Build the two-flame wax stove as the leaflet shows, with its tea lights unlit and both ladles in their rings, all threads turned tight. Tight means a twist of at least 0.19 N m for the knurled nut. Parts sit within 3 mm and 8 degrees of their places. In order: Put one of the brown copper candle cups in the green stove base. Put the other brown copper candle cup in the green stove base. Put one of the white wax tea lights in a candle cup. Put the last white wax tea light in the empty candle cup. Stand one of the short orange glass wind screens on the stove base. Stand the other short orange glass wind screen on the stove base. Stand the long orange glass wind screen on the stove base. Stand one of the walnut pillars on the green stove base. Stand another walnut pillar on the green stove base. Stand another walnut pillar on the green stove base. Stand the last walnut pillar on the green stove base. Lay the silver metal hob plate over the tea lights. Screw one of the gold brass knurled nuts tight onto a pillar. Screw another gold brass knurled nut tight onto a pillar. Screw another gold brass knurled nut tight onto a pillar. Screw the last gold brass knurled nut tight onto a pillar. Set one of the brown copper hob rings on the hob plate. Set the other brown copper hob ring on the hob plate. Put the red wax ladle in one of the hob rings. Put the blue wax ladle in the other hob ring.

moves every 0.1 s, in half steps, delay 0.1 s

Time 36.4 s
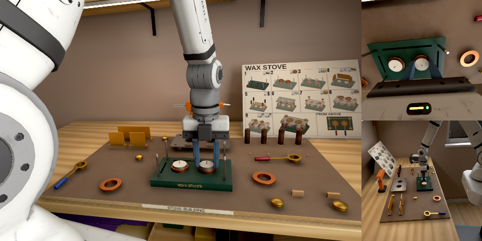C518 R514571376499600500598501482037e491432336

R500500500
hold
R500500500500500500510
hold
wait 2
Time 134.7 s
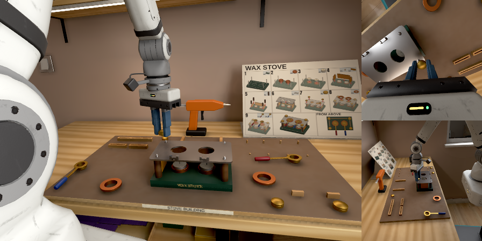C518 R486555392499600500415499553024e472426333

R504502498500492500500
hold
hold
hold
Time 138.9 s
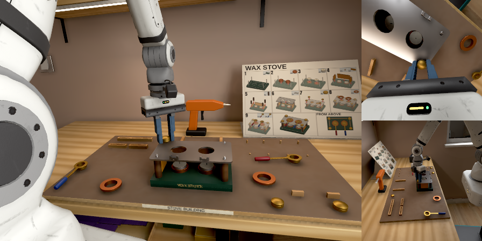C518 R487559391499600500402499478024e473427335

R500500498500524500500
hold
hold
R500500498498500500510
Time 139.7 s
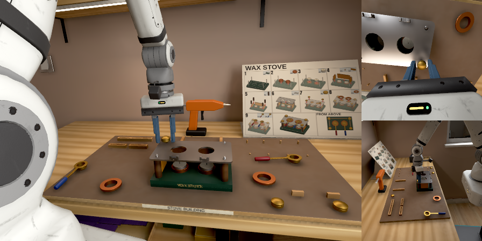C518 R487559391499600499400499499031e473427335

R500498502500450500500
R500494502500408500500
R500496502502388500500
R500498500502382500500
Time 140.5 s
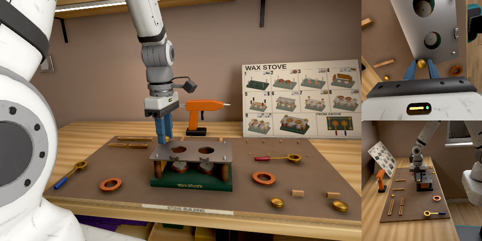C518 R487558391500600500481500402031e473427335

R500498500500384500500
R500500500500382500500
R500500500498382500500
R500500498498382500500
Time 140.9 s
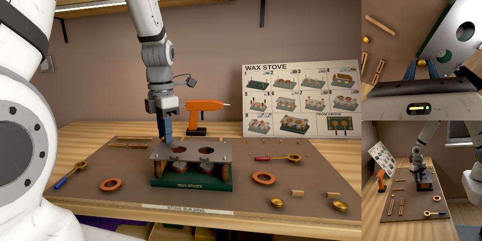C518 R487558391500600500564500423031e473427335

R500500500500382500500
R500500500500384500500
R500500500500384500500
R500500500500382500500
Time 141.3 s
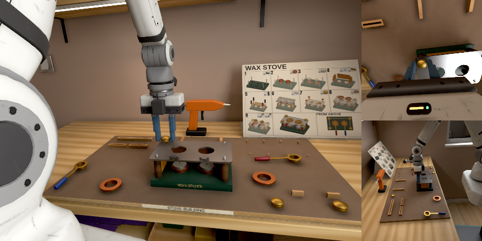C518 R487558391500600500599500489031e473427335

R500500498500382500500
R500498498500382500500
R500498500500382500500
R500500500500384500500
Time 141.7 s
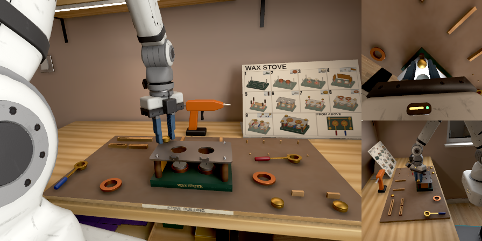C518 R487558391500600500571500571031e473427335

R500500500500384500500
R500500500500382500500
R500500500500382500500
R500500500500382500500
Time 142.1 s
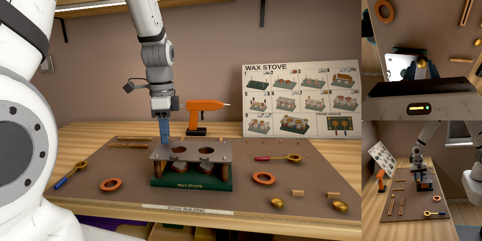C518 R487558391500600500490500600031e473427335

R500500500500382500500
R500498500500392500469
R500498500500432500500
R500500500
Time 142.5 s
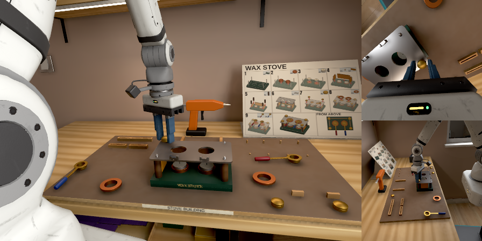C518 R487558391500600500415500552030e473427335

R500500500500496500500
hold
hold
R500500500500510500500
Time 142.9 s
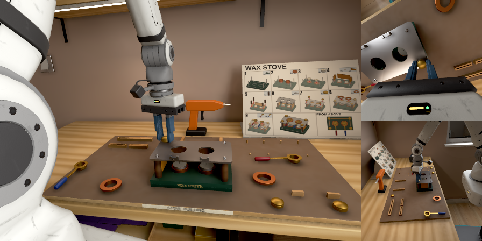C518 R487558391500600500412500548024e473427335

R500500500500550500500
R500500500500594500500
R500500500500614500500
R500500500500618500500
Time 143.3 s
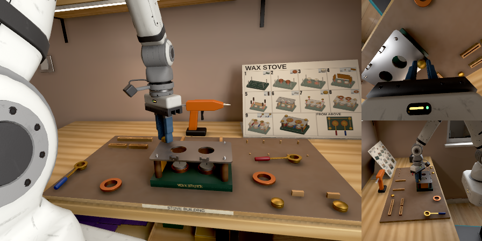C518 R487558391500600500454500589024e473427335

R500500500500618500500
R500500498500618500500
R500500498500618500500
R500500498500620500500
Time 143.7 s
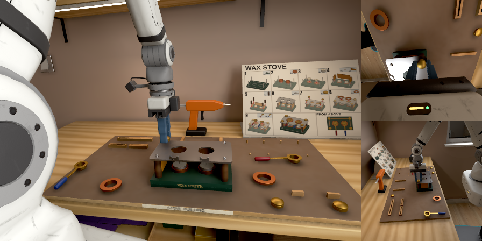C518 R487558392500600500540500592024e473427335

R500500498500620500500
R500500498500618500500
R500500498500618500500
R500500498500618500500
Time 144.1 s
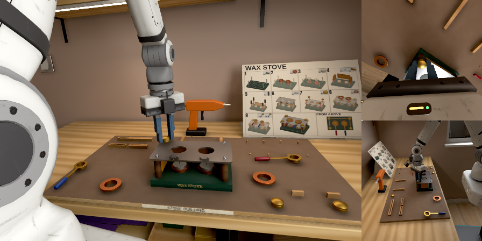C518 R487558392499600500593501537024e473427335

R500500498500618500500
R500500498500620500500
R500500498498620500500
R500500498498618500500
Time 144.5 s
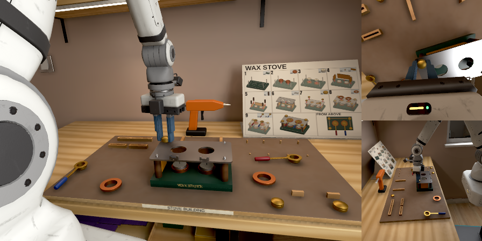C518 R487558392499600500587501450024e473427335

R500500498500618498500
R500500498500618498500
R500500498500618500500
R500500498500618500500
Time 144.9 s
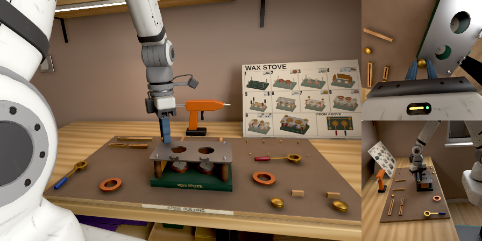C518 R487558392500600500505500400024e473427335

R500500498498620500500
R500500498500620500500
R500500498500618500500
R500500500500618500500
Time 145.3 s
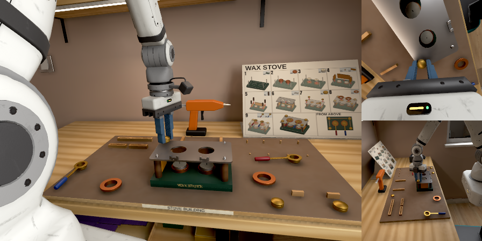C518 R487558391500600500433500426024e473427335

R500500500500618500500
R500500500500610500510
R500500500500570500507
hold
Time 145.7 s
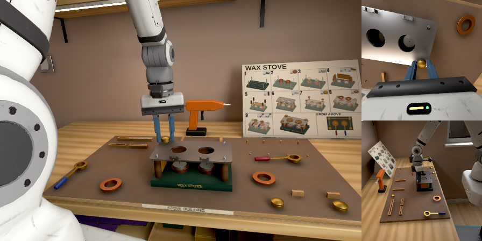C518 R487558391500600500400500502034e473427335

R500500500500504500500
hold
hold
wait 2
R500500500500454500500
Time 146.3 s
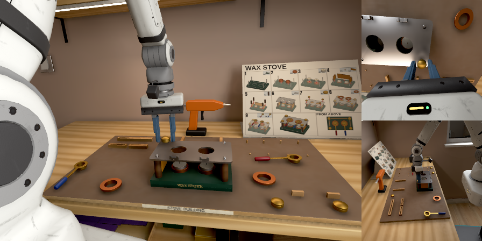C518 R487558391500600500400500504031e473427335

R500500500500406500500
R500500500500390500500
R500498500500390500500
R500498498500390500500
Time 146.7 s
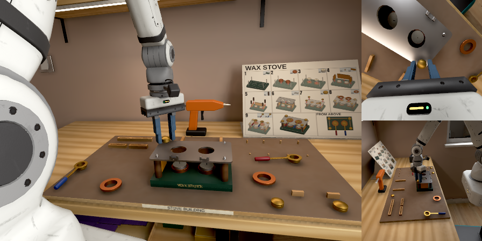C518 R487558392500600500425500434031e473427335

R500500498500390502500
R500500500500390502500
R500500500500390500500
R500500500500390500500
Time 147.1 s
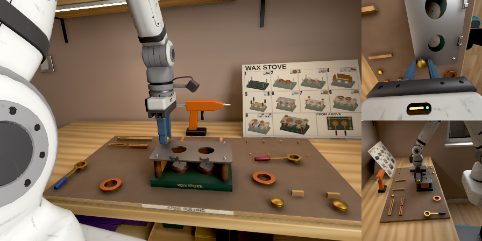C518 R487558391499600500488500401031e473427335

R500500500500390500500
R500500500500390500500
R500500500500390500500
R500498500500390500500
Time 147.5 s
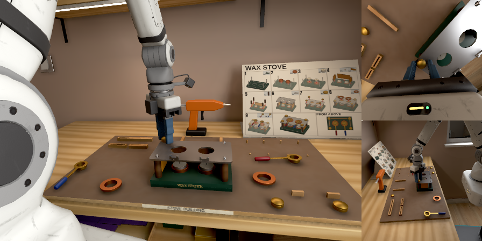C518 R487558391500600500565500424031e473427335

R500498500500390500500
R500500500500390500500
R500500500500390500500
R500500500500390500500
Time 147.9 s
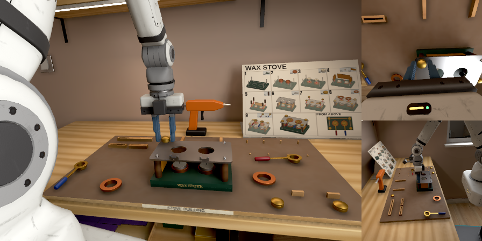C518 R487558391500600500600500508031e473427335

R500500500500388500500
R500500500500388500500
R500500500500390500500
R500500500500390500500
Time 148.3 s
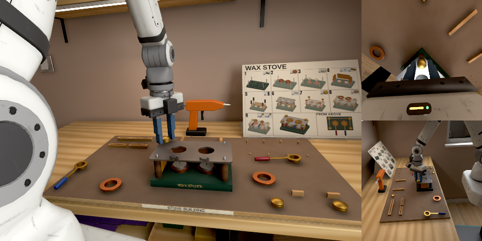C518 R487558392500600500569500573031e473427335

R500498498500390500500
R500498498500390500500
R500500500500390500500
R500500500500390500500
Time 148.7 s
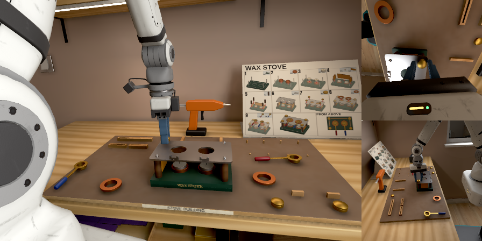C518 R487558391500600500493500600031e473427335

R500500500500398500469
R500500500500436500500
hold
R500500500500496500500
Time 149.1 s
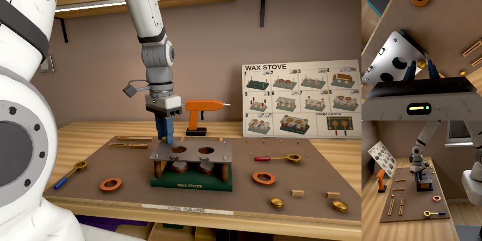C518 R487558391500600500438500579026e473427335

hold
hold
R500498500500508500500
R500498500500548500500
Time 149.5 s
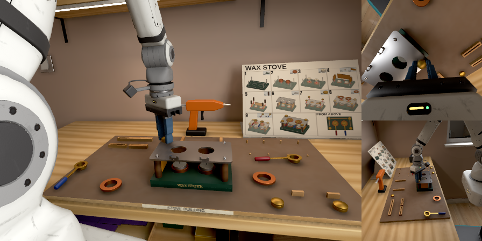C518 R487558391500600500438500579024e473427335

R500498500500588500500
R500498500500606500500
R500498498500610500500
R500500498500610500500
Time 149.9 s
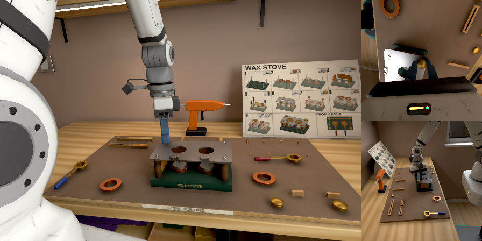C518 R487558392500600500508500600024e473427335

R500500498500610500500
R500498498500610500500
R500498498500610500500
R500498498500612500500
